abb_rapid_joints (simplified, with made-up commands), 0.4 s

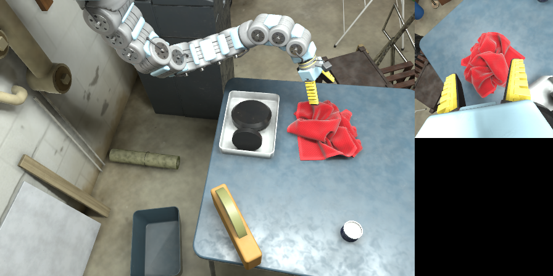R joints 5 12 -25 22 -62 -31 18, 772 70 919, 51 -25 -83, -44 -90 0, 92. Torso joints 245. Camera 607 -733 1888, -19 49 -85, 98 19 -11
MoveAbsJ [4.9,11.6,-25.1,22.3,-62.0,-30.6,18.0], v10, fine, tool0;
g_MoveTo 91.9;
Set_torso [244.8];

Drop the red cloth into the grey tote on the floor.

MoveAbsJ [4.5,11.7,-25.0,22.4,-62.0,-30.9,17.7], v150, fine, tool0;
Set_torso [202.3];
